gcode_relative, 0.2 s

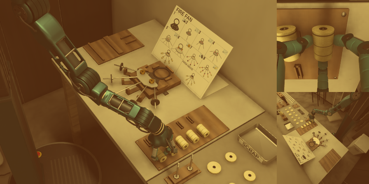R 476 -352 33, 0 0 -100, -98 21 0, 38, tips 0 -26 153, 24 14 154, -24 14 153. Base. Camera 130 -1200 1324, 20 67 -71, 96 -27 1

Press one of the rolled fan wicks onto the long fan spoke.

G91 G1 X0.0 Y0.0 Z0.0 A0.0 B0.0 C0.0 S21.1
M100 (thumb) 0.0 6.8 -3.5
M100 (index) -9.6 -5.4 -5.8
M100 (middle) 8.6 -5.4 -5.1
